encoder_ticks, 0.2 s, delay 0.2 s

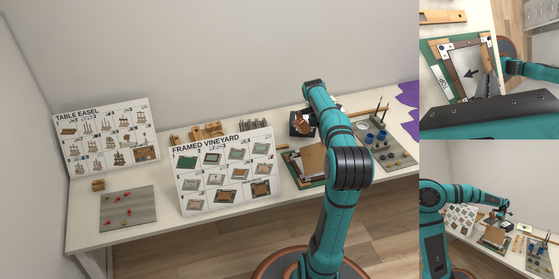R joints 15 -2 110 -14 104 -108, 478 -167 919, -57 -9 -82, -82 -3 57, 4. Base. Camera -475 451 2008, 70 -10 -70, -20 -98 -6
2219,2028,3304,1888,3227,820,4,0,0,2048

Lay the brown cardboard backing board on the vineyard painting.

2231,2029,3318,1912,3215,820,0,0,0,2048
